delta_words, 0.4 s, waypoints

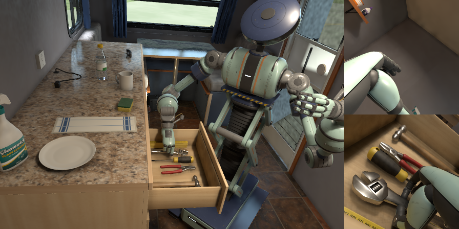R 63 851 1045, 0 100 8, 12 8 -99, 6, tips 18 32 106, 19 61 108, 7 45 63, -10 43 56. L 409 308 697, -95 -13 29, 26 21 94, 96, tips 15 12 123, 21 -106 124, 4 -106 125, -13 -107 122. Camera 858, 5 51 86, 100 -9 0

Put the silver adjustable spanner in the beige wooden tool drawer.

R down 9 near 1 tipaway 0 close 6t503519490i503480488m500500500r500499501 L right 0 tipaway 0
